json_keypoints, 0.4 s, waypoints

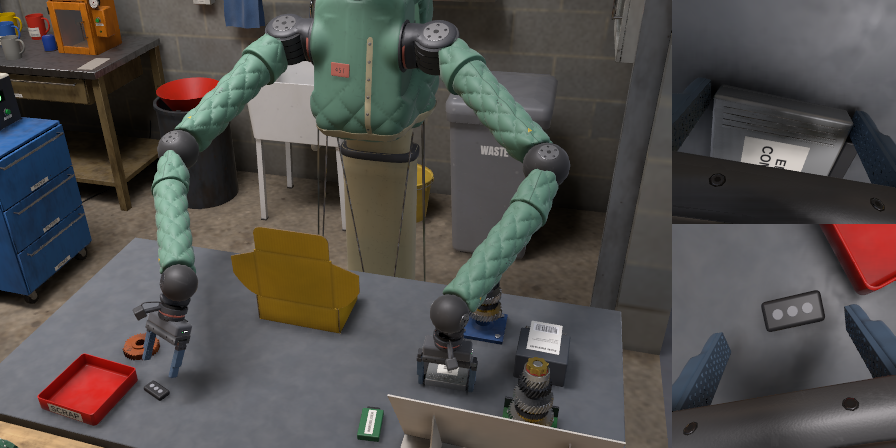R 1082 -217 903, 42 -17 -89, -36 -93 0, 92. L 884 445 835, 0 0 -100, 5 -100 0, 110. Base. Camera 2141 638 2032, -81 -29 -51, -32 95 -4
{"right": {"points": [1031.1, -196.6, 1009.7, 1102.2, -164.4, 902.7, 1061.4, -268.7, 902.8]}, "left": {"points": [883.7, 445.0, 955.1, 886.8, 380.0, 835.2, 880.4, 509.8, 835.1]}, "base": [0.0, 0.0, 0.000]}

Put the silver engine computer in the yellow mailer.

{"right": {"points": [1031.0, -196.3, 1009.9, 1102.1, -164.2, 902.9, 1061.2, -268.6, 903.1]}, "left": {"points": [883.4, 445.3, 954.8, 885.1, 405.3, 834.9, 881.2, 484.8, 834.7]}}
